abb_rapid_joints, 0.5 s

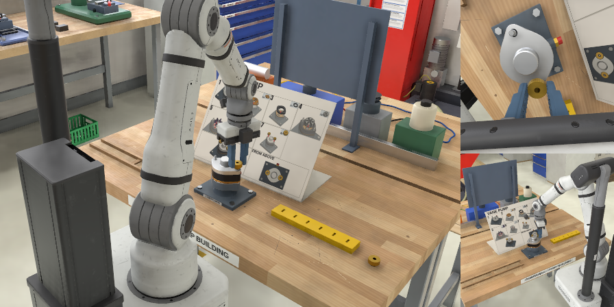R joints -23 13 122 0 45 -55, 443 163 975, 0 0 -100, 98 -21 0, 27. Torso joints 481. Base. Camera -474 -720 1675, 63 62 -47, 72 -70 3
MoveAbsJ [-23.2,13.1,121.8,-0.1,45.0,-54.7], vmax, fine, tool0;
g_MoveTo 27.0;
Set_torso [481.3];
Set_base [0.0,0.0,0.0];

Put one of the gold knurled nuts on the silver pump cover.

MoveAbsJ [-23.3,13.3,121.8,-0.2,44.8,-58.7], vmax, fine, tool0;
g_MoveTo 42.0;
Set_base [0.1,0.0,0.0];
